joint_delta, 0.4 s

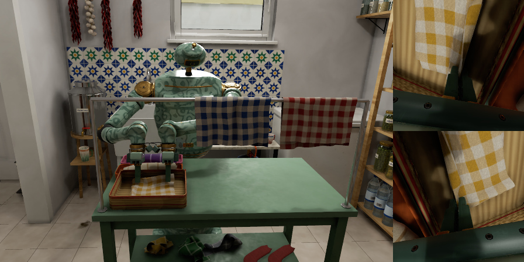R joints 50 38 -45 107 84 -118 -5, 526 -224 35, 30 0 -95, 95 1 30, 4. L joints 87 -6 -94 71 91 -96 20, 527 -93 38, 30 -1 -95, -95 -1 -30, 4. Torso joints 299. Base. Camera 1602 -26 596, -95 5 -30, 4 100 2

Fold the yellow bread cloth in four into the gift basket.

R507506494502530476525501 L503505499510523481507501 B500500500
